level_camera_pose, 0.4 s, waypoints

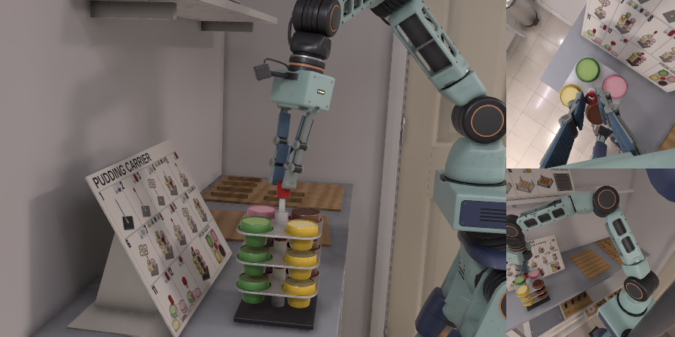R 61 218 1007, -17 98 -13, -62 0 79, 23. Base. Camera 474, 1 20 98, 100 -3 0
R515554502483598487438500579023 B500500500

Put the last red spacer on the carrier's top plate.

R515557502483598487438500579013
